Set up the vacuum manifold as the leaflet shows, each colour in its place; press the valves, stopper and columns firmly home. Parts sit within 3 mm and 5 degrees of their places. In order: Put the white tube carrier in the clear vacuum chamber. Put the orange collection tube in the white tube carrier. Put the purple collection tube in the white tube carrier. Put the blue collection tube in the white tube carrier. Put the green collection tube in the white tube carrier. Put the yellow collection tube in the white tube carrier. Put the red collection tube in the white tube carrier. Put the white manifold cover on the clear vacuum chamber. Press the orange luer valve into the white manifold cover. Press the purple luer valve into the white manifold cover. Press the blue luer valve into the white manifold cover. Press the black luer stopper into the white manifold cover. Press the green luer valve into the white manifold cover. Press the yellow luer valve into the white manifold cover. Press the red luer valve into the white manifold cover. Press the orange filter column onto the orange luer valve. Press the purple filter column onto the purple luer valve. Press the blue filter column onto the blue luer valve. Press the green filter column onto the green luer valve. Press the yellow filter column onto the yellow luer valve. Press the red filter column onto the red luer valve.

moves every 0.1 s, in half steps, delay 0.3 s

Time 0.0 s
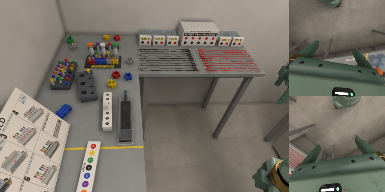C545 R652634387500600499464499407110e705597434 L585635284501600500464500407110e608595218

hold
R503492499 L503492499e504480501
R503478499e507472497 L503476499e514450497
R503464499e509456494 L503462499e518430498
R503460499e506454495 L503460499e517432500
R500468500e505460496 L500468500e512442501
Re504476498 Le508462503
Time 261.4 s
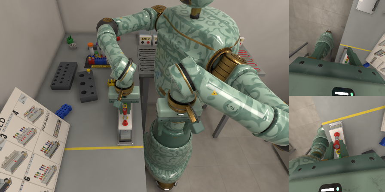C545 R491652370501600500400501495018e468598439 L530621327501600501400501493069e595590309

R502508501
hold
hold
hold
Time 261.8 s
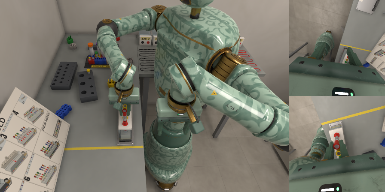C545 R491655370501600500400501495018e468599439 L530621327501600501400501493069e595590309

R500506500
R500512500
R500516500e499518497
R501518503
R501520503
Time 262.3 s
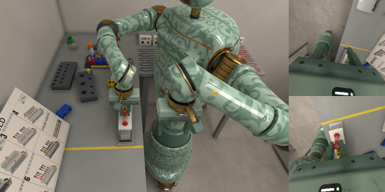C545 R491656370501600500400501495018e468600439 L530621327501600500400501493069e595590309

R499516502
R499508502
R500502500
R500500500
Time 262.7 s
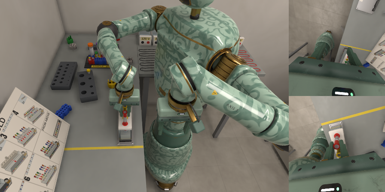C545 R491656370501600499400501495018e467601439 L530621327501600500400501493069e595591309

hold
hold
R499500502500500500522
hold
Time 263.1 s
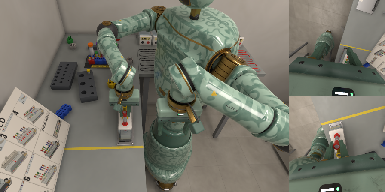C545 R491656370501600500400501495018e468601439 L530621327501600500400501493069e595591309

hold
hold
hold
hold
hold
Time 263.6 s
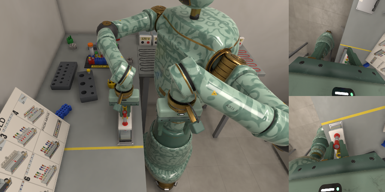C545 R491656370502600500400502495018e467601439 L530621327501600500400501493069e595591309

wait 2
R502498501
R502488501
R500472500
R507450500
R519430501
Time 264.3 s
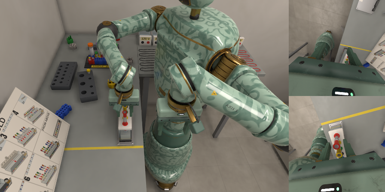C545 R491656370501600500400501495040e468601439 L530621327501600500400501493069e595591309

R542424502
R571436503
R588448503
R587456501
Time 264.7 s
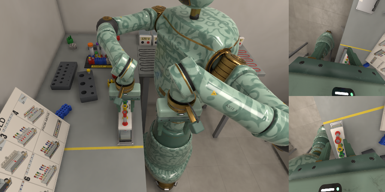C545 R494644370501600500400501495040e469592439 L530621327501600501400501493069e595591309

R571464503
R548476504
R527486504
hold
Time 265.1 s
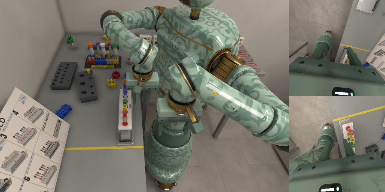C545 R511633371501600500400501495040e476586434 L530621327501600501400501493069e595591309

hold
R500500500
hold
hold
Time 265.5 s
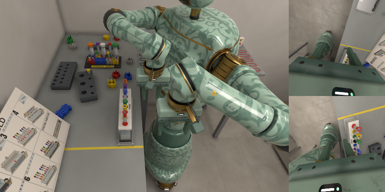C545 R516631372501600500400501495040e477585433 L530621327501600500400501493069e595591309

hold
hold
hold
hold
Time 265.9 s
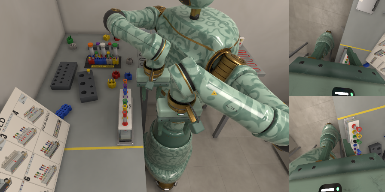C545 R516631372501600500400501495040e477585433 L530621327501600500400501493069e595591309

hold
hold
hold
hold
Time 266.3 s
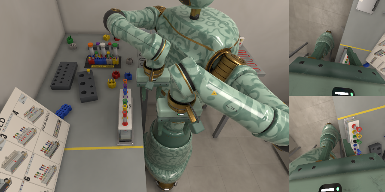C545 R516631372501600500400501495040e477585433 L530621327501600501400501493069e595591309

done
